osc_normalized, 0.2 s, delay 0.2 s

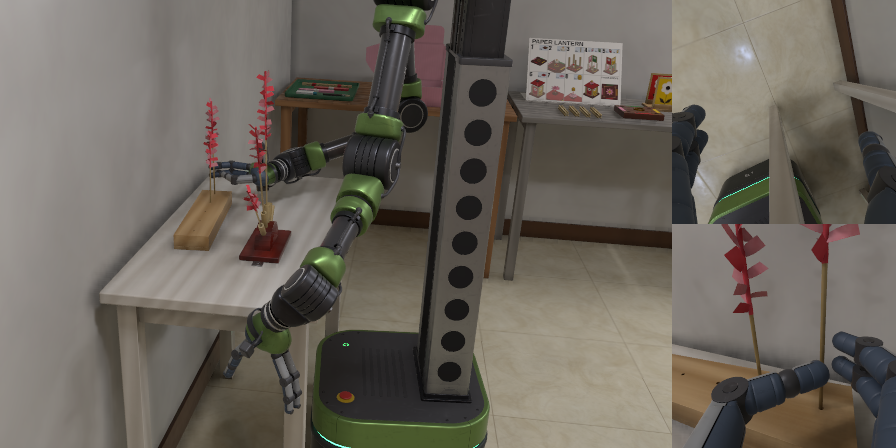R 508 -5 813, 94 33 -2, 33 -94 3, 10, tips 0 22 122, 12 49 146, -12 49 146. L 325 621 613, 12 2 -99, 86 -51 9, 126, tips 0 75 145, 12 -74 147, -12 -74 147. Camera 199 1739 1381, 0 -93 -36, -100 -2 4

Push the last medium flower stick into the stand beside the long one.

[0.009, 0.007, -0.004, 0.000, 0.000, 0.000, 0.84, 0.000, 0.000, 0.000, 0.000, 0.000, 0.000, 0.000, 0.000, 0.000, 0.000, 0.000, 0.000, 0.000, 0.000, 0.000, -1.00, 0.000, 0.000, 0.000, 0.000, 0.000, 0.000, 0.000, 0.000, 0.000]
